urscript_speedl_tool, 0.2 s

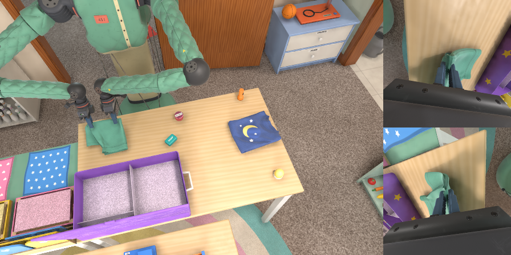R -607 1198 760, 8 92 -38, -18 39 90, 8. L -479 1198 783, 8 92 -38, 18 -39 -90, 10. Base. Camera 2048, -5 85 52, 100 5 0

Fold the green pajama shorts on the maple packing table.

speedl(in_tool([-0.003, 0.090, 0.059, -0.09, -0.01, 0.00]), a=5) # right
rq_move(242) # right
speedl(in_tool([0.002, -0.090, 0.063, 0.07, 0.02, 0.01]), a=5) # left
rq_move(242) # left
set_base([0.000, 0.000, 0.00])
